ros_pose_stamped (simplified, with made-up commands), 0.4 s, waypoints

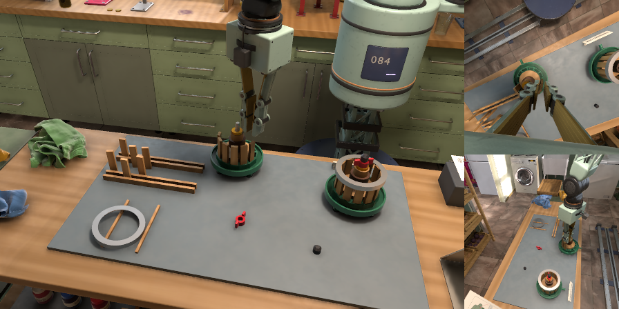R 586 -367 159, 0 0 -100, 56 83 0, 14. Camera 1368 -293 687, -77 -12 -62, -17 99 1
pose: {position: {x: 0.5859, y: -0.3667, z: 0.1589}, orientation: {x: 0.294, y: 0.956, z: -0.002, w: 0.002}}
gripper: {position: 0.0140}

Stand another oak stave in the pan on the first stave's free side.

pose: {position: {x: 0.5963, y: -0.4330, z: 0.1870}, orientation: {x: 0.406, y: 0.914, z: 0.003, w: 0.001}}
gripper: {position: 0.0220}
